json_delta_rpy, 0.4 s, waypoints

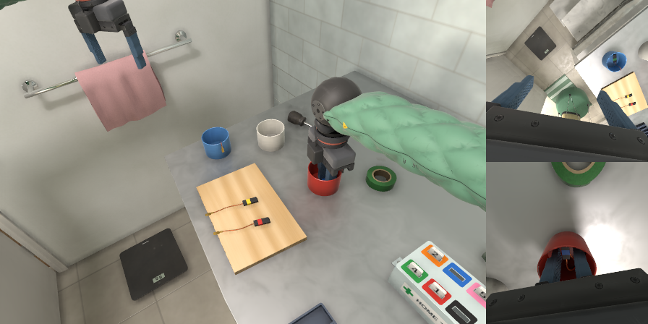R 833 -200 21, 0 0 -100, -76 -65 0, 21. L 825 283 270, 0 0 -100, 0 -100 0, 110. Camera 374 -254 542, 61 35 -71, 40 -91 -12

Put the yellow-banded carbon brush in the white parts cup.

{"right": {"position": {"x": -7.1, "y": 9.5, "z": 79.7}, "rotation": {"roll": 0.0, "pitch": 0.0, "yaw": -0.2}}, "left": {"position": {"x": 0.0, "y": -0.3, "z": 0.0}, "rotation": {"roll": 0.0, "pitch": -0.1, "yaw": 0.0}}}
